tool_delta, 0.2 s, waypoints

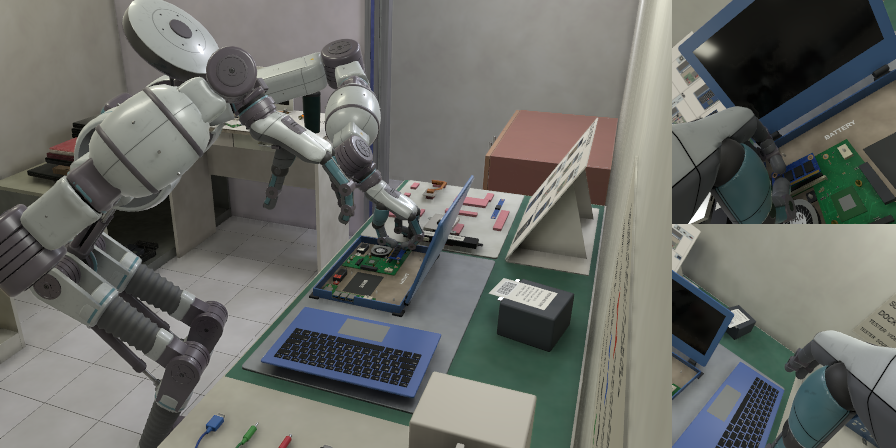R -56 443 1055, 1 100 0, 94 -1 -34, 119, tips 21 -14 152, 30 130 154, 6 130 155. L 144 722 1443, 7 100 0, -94 6 33, 0, tips 24 -44 133, 27 -73 135, 9 -56 79. Base. Camera 754, -1 41 91, 100 1 0

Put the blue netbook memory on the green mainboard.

R500500500t500500500 L500501502501503500499t500497499i500504499m500500500
